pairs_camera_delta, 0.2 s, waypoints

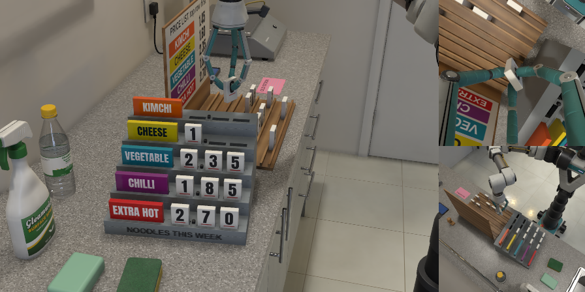R 23 -147 1333, 0 87 49, -25 48 -84, 17, tips 0 -15 199, 12 7 198, -13 9 199. Base. Camera 728, 0 -87 -49

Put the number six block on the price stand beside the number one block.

position x=-6 y=+1 z=-44 rotation rx=-0.1 ry=+10.0 rz=+5.6 grip=-15 thumb thumb_x=+0 thumb_y=+2 thumb_z=-1 index index_x=-8 index_y=-5 index_z=-3 middle middle_x=+4 middle_y=+1 middle_z=-1 | base forward=+0 left=+0 turn_left=+0.0
